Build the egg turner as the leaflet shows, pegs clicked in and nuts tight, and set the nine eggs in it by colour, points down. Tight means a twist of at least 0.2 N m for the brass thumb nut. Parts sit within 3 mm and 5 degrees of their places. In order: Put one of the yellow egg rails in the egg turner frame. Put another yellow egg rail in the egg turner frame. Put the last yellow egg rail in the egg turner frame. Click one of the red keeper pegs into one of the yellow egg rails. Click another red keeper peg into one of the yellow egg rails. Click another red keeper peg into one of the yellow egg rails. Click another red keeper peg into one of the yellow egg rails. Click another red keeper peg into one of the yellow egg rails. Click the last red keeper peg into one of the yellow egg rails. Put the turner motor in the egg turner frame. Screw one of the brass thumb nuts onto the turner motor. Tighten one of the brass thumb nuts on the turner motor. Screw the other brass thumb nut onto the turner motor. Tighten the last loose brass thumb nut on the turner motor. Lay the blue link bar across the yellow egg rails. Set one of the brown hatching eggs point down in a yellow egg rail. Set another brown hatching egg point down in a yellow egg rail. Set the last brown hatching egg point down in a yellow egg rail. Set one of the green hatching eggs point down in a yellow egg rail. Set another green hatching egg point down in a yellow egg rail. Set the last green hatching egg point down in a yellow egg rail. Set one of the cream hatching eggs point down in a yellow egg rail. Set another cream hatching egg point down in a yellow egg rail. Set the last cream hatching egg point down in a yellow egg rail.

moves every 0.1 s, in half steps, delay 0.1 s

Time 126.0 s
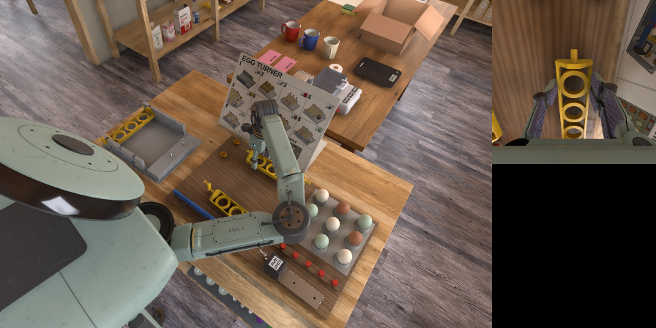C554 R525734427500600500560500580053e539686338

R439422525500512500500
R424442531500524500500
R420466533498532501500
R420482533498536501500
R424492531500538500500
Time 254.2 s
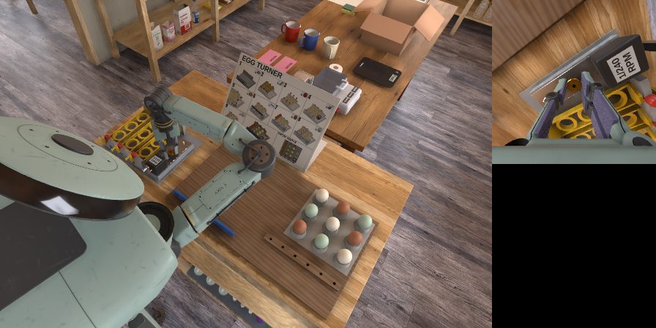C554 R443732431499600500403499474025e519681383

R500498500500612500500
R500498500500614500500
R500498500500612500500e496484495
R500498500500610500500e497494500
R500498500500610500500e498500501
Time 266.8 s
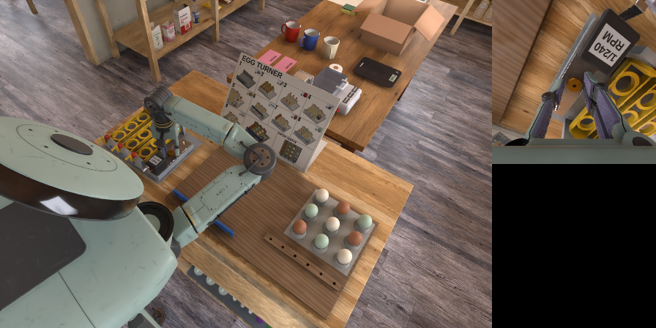C554 R443732431499600500400499496034e520686385

R500500500500396500487
R500500500500448500500
R500500500500506500500
R500500500499536498500
R500500500499542498500e499480496
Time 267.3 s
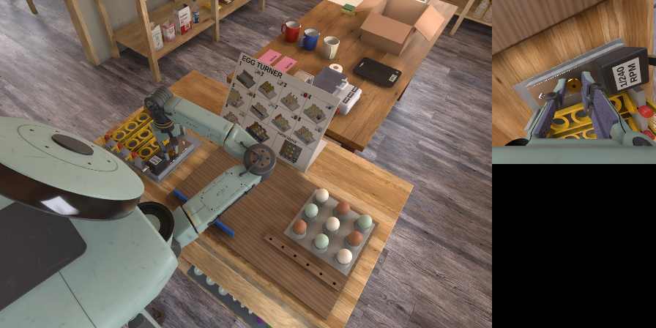C554 R443732431499600500413499451026e520687385

R500500500500542500500
R500500500500540500494
R500500500500538500500
R500500500500542500500
R500500500500570500500
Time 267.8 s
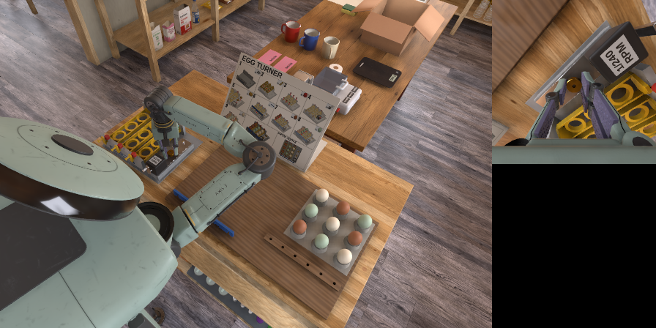C554 R443732431500600500401499486025e519683384

R501500502500598500500
R501500502500612500500
R501500502502616499500
R501500502502616499500
R501500502500616500500e496484495
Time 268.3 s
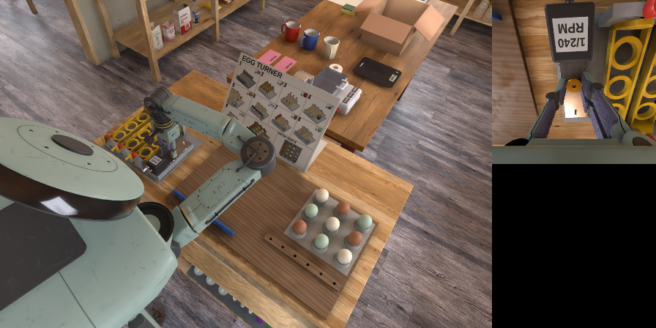C554 R443733431500600500427500568025e519676381

R501500502500618500500e498490497
R503500500500616500500e500500500
R503500500502616499500e498498501
R503500500499618498500e501506504
R503500500499616498500e500504503
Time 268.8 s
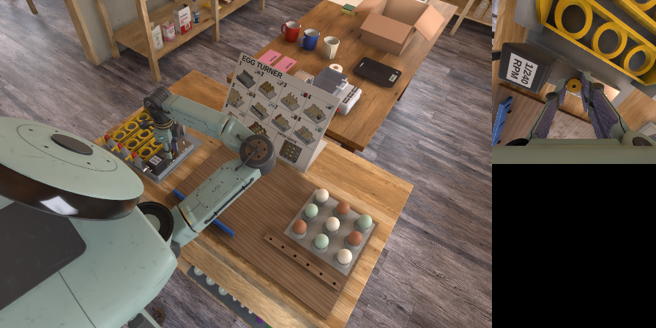C554 R443733431500600500523500597025e518673381

R503500500500616500500e497496500
R503500500500616500500e500502500
R503500500499614498500e497494500
R502500499499616498500e500504503
R502500499499618498500e500498500
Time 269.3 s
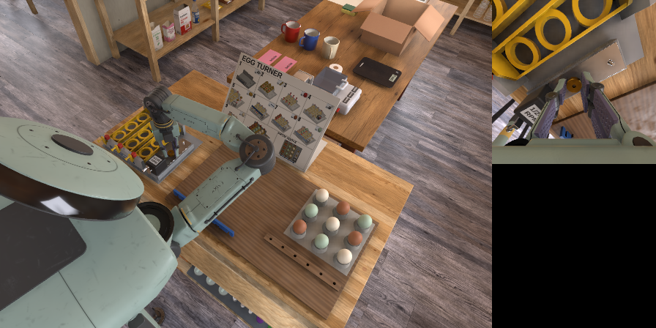C554 R443733431500600500595500530025e518673381

R502500499499618498500e501502502
R502500499499616498500e500500500
R502500499499616498500e499494498
R502500499499616498500e500500500
R502500499499616498500e499492498
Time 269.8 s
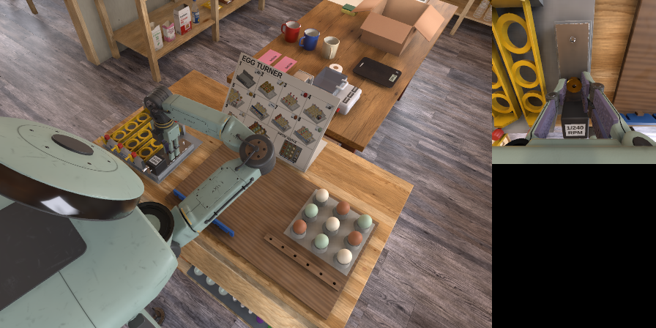C554 R443733431500600500574500433025e518673381

R502500499499618498500e500504503
R502500499499618498500e500498500
R502500499499610498500
R502500499500570500500
hold
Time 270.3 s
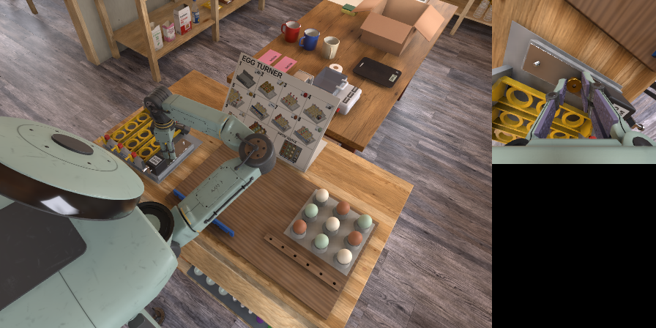C554 R443733431500600500484500401025e518671380

hold
hold
R500500500499480498514
R500500500499458498509
R500500500500426500500
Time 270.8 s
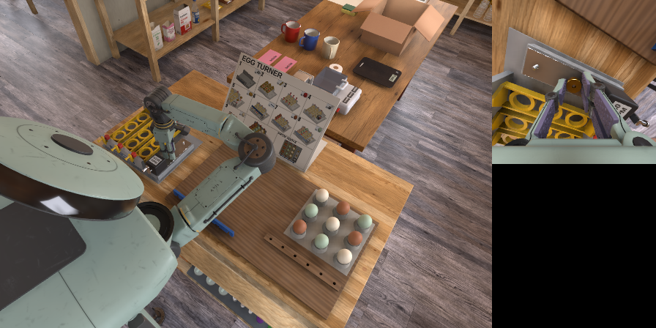C554 R443733431500600500487500401030e517670380

R500500500498400501500e509542513
R500500500498386501500
R500500500500386500500
R500502500502384499500
R500500500500384500500e502542513
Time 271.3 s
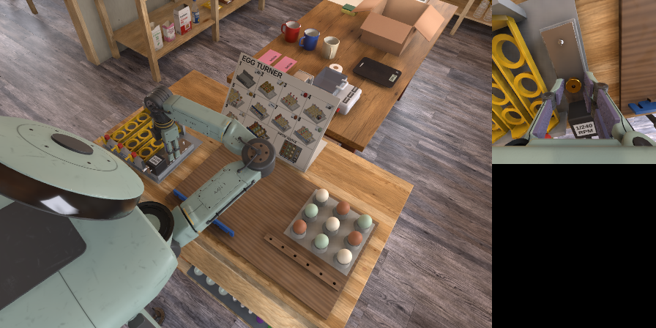C554 R443733431500600500570500429034e519679383

R500500500500382500500
R500500500500386500500
R499500498500382500500e498498501
R500500500500382500500
R500500500500384500500e500492497
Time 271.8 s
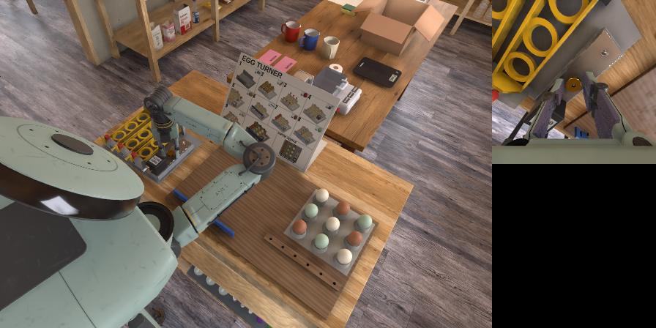C554 R443733431500600500597500526034e519686385

R500502500500384500500e499494498
R500500500500384500500
R500500500500384500500e500500500
R500500500500382500500e500494497
R500500500500382500500
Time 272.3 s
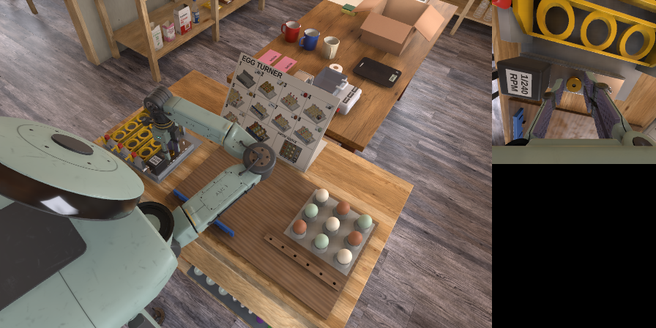C554 R443733431500600500526500596034e519686385

R500500500500384500500e500502500
R501500502500384500500e500494497
R500500500500384500500
R500500500500386500500e500500500
R500500500500384500500e500494500
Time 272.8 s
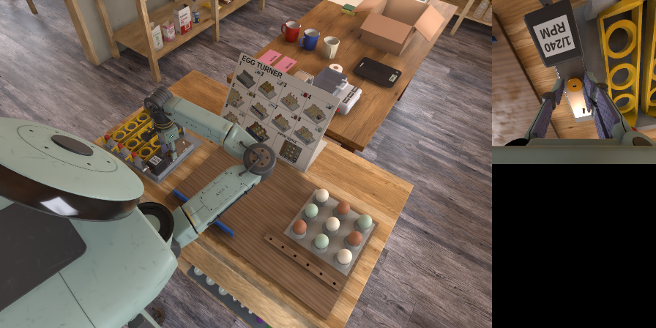C554 R443733431500600500430500572034e520686385

R500500500500382500500
R500500500500386500500e500502500
R500500500500384500500e499494498
R500500500500386500500
R500500500500392500487
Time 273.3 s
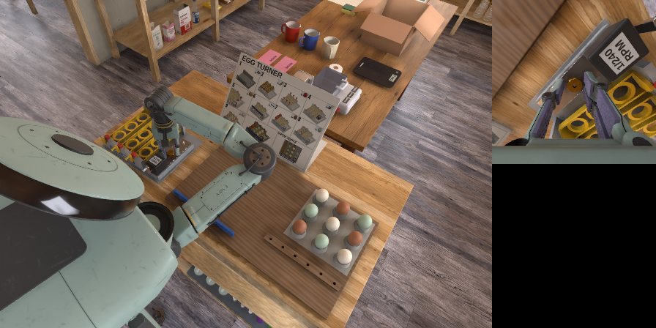C554 R443733431500600500403500475034e520686384

R500500500500438500500
R500500500500482500500
R500500500500510500500
R500500500500516500500
R500500500500516500500
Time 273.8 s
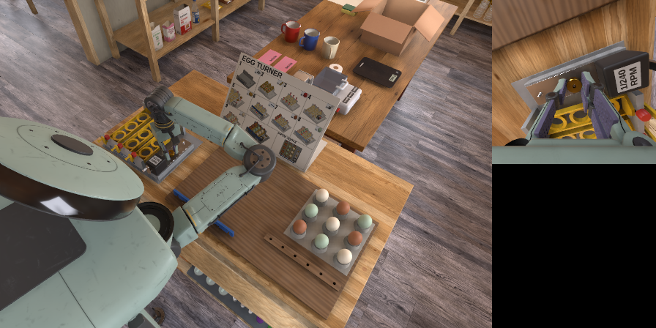C554 R443733431499600500416499445026e520689385

R500500500500518500494
R500500500500526500500
R500500500500534500500
R500500500500538500500
R500500500500538500500
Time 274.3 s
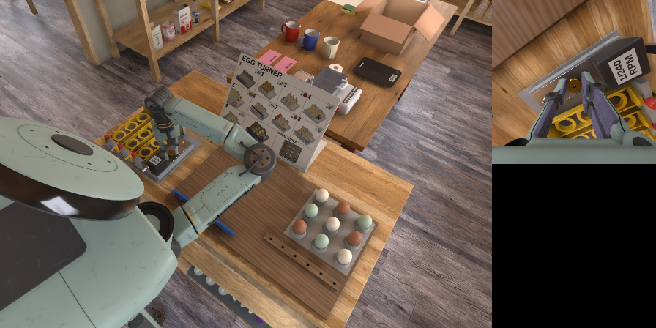C554 R443733431499600500406499465025e520687385

R500500500500538500500
R500500500500544500500
R501500502500570500500
R501500502500598500500
R501500502500614500500
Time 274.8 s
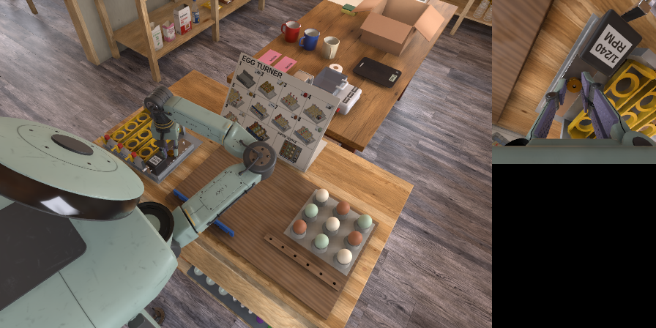C554 R443733431499600500401499513025e520683384

R501500502500616500500
R501500502500614500500
R501500502499616498500
R501500502500618497500e495480496
R501500502500614497500
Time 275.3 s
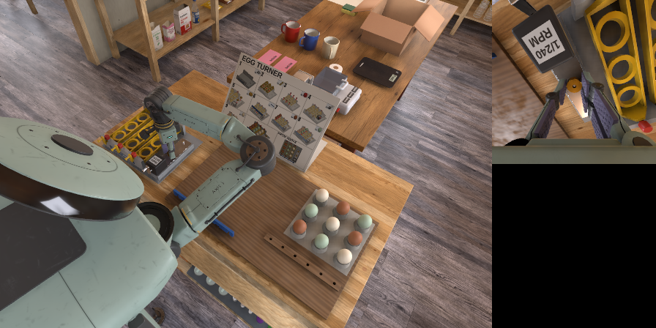C554 R443733431499600500461500592025e518674381

R503500500502616499500e500500500
R503500500500616500500e503504500
R503500500500616500500e500498500
R503502500500616500500e500500500
R503502500499616498500e500500500
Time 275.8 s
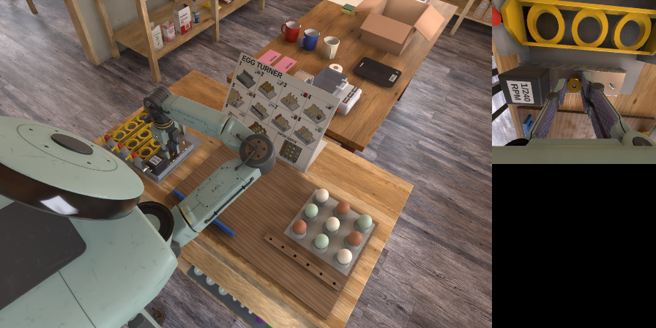C554 R443733431500600500561500580025e518673381

R503502500499614498500e501510504
R503502500499618498500
R503502498500616500500e501506502
R503502498500616500500e500498497
R503502498499616498500e501506502
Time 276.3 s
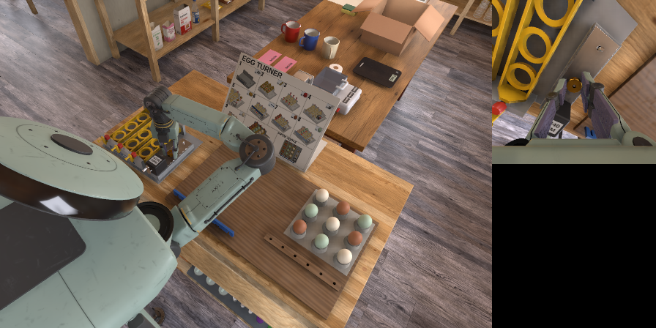C554 R443733432500600500599500489025e518673381

R502502499499618498500e500504503
R502502499499614498500e500498500
R502502499499616498500e500500500
R502502499499616498500
R502502499498616501500e494474492
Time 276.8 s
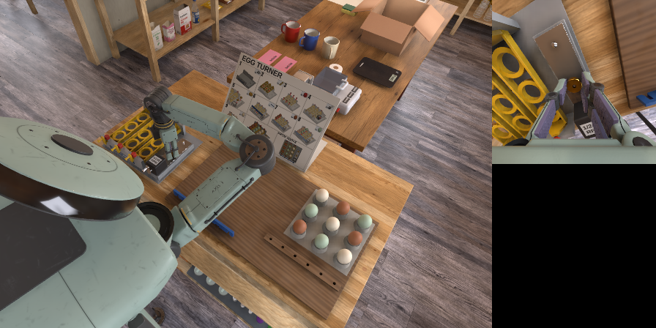C554 R443733432500600500540500409025e518673381

R502502499500610500500
R502502499500572500500
hold
hold
hold
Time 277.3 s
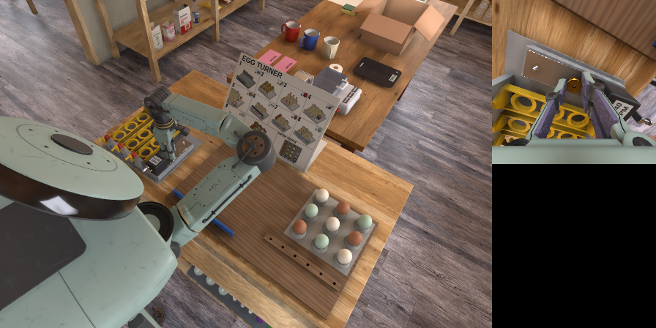C554 R443733431500600500479500402025e517667379

R500502500500482500514
R500502500500458500509
R500500500500424500500e507534512
R500500500500398500500
R500500500500388500500
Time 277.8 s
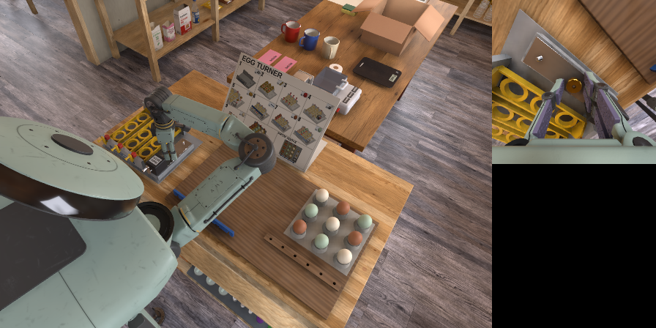C554 R443733431500600500517500401035e518670380

R500500500499384498500
R499500498499382498500e503544518
R498500501500386500500
R500500500500384500500
R500500500500384500500
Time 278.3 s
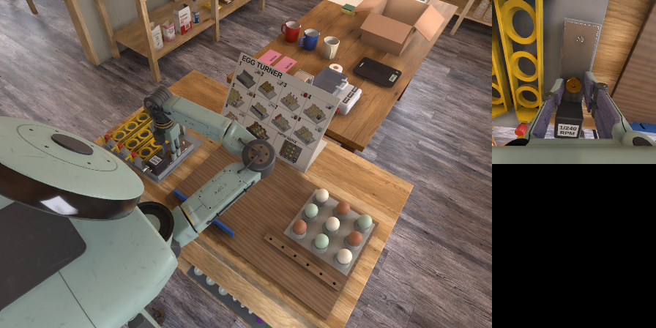C554 R443733431500600500593500464035e519681384

R500500500500382500500
R500500500500382500500e501508502
R500500500500384500500e498500501
R500500500500384500500
R500502500500386500500e500496497
